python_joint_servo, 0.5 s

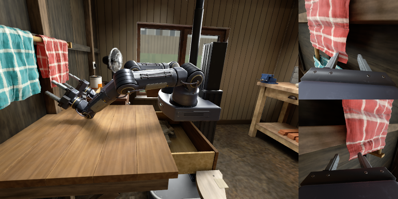R joints -25 97 -42 47 -146 77 88, 784 -43 1004, 82 0 58, -58 0 82, 60. L joints 17 88 28 57 -39 -79 -117, 776 161 991, 82 0 57, 57 0 -82, 60. Torso joints 525. Base. Camera 342 910 1156, -10 -95 -28, -100 9 4
right.servo_j([-0.431, 1.701, -0.728, 0.822, -2.542, 1.336, 1.533])
right.gripper.move(0.060)
left.servo_j([0.292, 1.535, 0.484, 0.989, -0.676, -1.375, -2.038])
left.gripper.move(0.060)
torso.move(0.525)
base.move(0.000, 0.000, 0.000)

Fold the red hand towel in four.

right.servo_j([-0.471, 1.674, -0.757, 0.893, -2.521, 1.342, 1.562])
right.gripper.move(0.036)
left.servo_j([0.300, 1.505, 0.489, 1.043, -0.666, -1.388, -2.059])
left.gripper.move(0.032)
torso.move(0.526)
